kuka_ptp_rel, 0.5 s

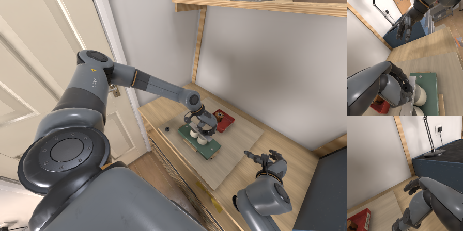R joints -2 40 -45 133 -33 -77 139, 492 -145 169, 70 41 -58, 50 -87 0, 85, tips 17 -4 124, 28 97 125, 6 97 124, -13 40 67. L joints 80 72 -101 103 -59 29 136, 499 95 131, 0 0 -100, -36 93 0, 20, tips 18 -28 123, 25 -66 125, 6 -62 124, -14 -43 56. Torso joints 672. Base. Camera 117 44 636, 57 37 -73, 55 -84 0

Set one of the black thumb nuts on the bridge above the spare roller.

R: PTP_REL {A1 -0.04, A2 0.04, A3 0.05, A4 0.01, A5 0.04, A6 0.06, A7 0.02}
R: GRIP(84.6)
L: PTP_REL {A1 -6.67, A2 -8.40, A3 9.38, A4 -13.39, A5 10.98, A6 24.23, A7 -37.61}
L: GRIP(5.0)
